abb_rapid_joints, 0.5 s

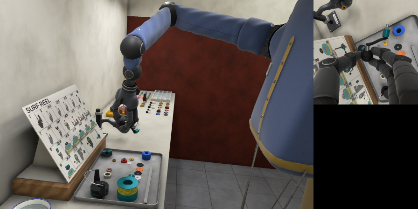R joints 105 31 -116 119 -82 -12 19, 699 -199 185, 22 -25 -94, -89 35 -30, 18, tips 0 -21 176, 15 21 178, -15 18 178. Torso joints 731. Base. Camera 376 808 578, 16 -95 -27, -98 -18 7
MoveAbsJ [104.7,31.2,-116.1,118.7,-81.6,-11.8,19.1], vmax, fine, tool0;
g_MoveTo 17.8;
Set_thumb [0.0,-21.2,175.7];
Set_index [15.2,20.7,177.5];
Set_middle [-15.2,17.5,177.5];
Set_torso [730.8];
Set_base [0.0,0.0,0.0];

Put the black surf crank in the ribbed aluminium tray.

MoveAbsJ [106.3,17.2,-125.5,99.6,-73.8,22.8,42.9], vmax, fine, tool0;
g_MoveTo 2.7;
Set_thumb [0.0,4.6,164.5];
Set_index [15.2,-0.9,168.6];
Set_middle [-15.2,-2.0,169.5];
Set_torso [729.6];
Set_base [0.0,0.1,0.0];
